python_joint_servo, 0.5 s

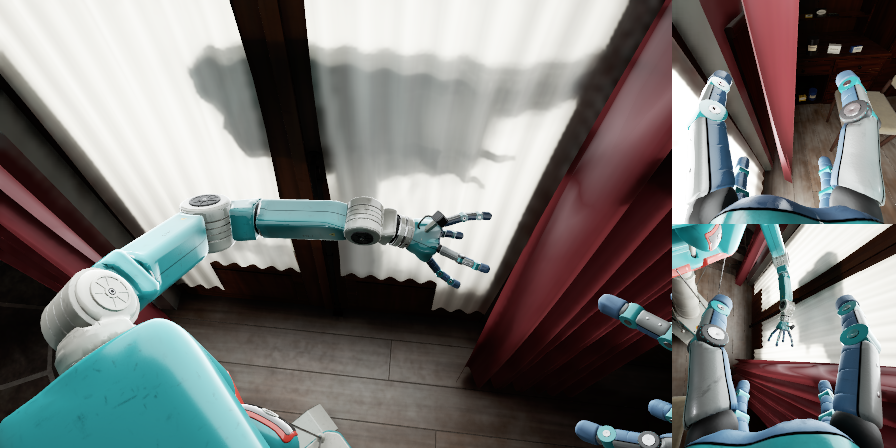R joints 104 65 -49 72 -37 95 -133, 423 -180 1509, -8 77 -63, 99 15 6, 126, tips 0 -73 123, 72 0 123, 0 72 123, -72 0 123. L joints 39 35 -42 89 -125 26 -52, 603 87 1045, 65 -68 -35, -37 -68 63, 126, tips 0 73 123, 73 0 123, 0 -73 123, -73 0 123. Torso joints 576. Camera 181 -124 1958, 25 40 -88, 79 -62 -6
right.servo_j([1.810, 1.126, -0.862, 1.259, -0.642, 1.663, -2.324])
right.gripper.move(0.126)
right.move_thumb(0.000, -0.073, 0.123)
right.move_index(0.072, 0.000, 0.123)
right.move_middle(0.000, 0.072, 0.123)
right.move_ring(-0.072, 0.000, 0.123)
left.servo_j([0.688, 0.605, -0.738, 1.557, -2.179, 0.454, -0.901])
left.gripper.move(0.126)
left.move_thumb(0.000, 0.073, 0.123)
left.move_index(0.073, 0.000, 0.123)
left.move_middle(0.000, -0.073, 0.123)
left.move_ring(-0.073, 0.000, 0.123)
torso.move(0.576)

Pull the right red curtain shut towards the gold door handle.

left.servo_j([0.711, 0.491, -0.698, 1.455, -2.281, 0.471, -0.831])
